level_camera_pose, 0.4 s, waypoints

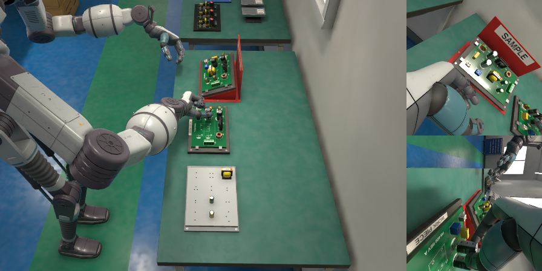R 22 1051 1132, 79 57 23, -25 -5 97, 9, tips 22 36 153, 24 77 155, 9 56 79. L -125 1021 1445, 24 41 -88, -79 -44 -42, 30, tips 22 -33 153, 30 -83 154, 6 -83 154. Base. Camera 1122, 1 73 69, 100 -1 0
R505763533579557523475495597009t500500500i500500500m500500500 L469755611524541412421456458030t500500500i500500500m500500500 B500500500

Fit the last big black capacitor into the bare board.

R505764533578557524474496597000t501507498i501493498 Lt500501500
